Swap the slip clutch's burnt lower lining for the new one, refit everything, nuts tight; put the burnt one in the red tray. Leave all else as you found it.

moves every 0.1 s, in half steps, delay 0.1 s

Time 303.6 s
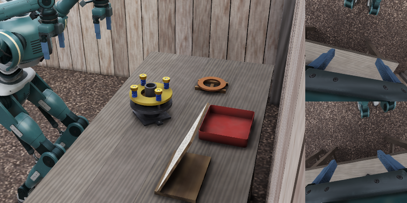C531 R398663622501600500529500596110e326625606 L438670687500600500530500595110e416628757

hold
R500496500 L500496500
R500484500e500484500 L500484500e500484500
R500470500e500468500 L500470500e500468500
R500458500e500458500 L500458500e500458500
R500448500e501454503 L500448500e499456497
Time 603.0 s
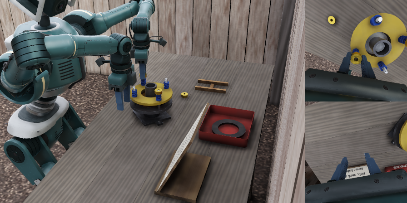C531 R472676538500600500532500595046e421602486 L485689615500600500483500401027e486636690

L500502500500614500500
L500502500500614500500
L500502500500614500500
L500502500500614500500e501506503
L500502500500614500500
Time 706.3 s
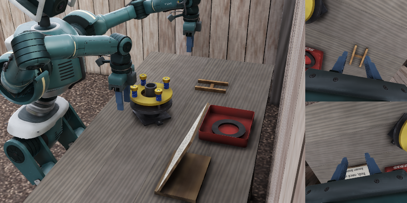C531 R472676538500600500532500595046e421602486 L535677653500600500524500597046e480645699

done
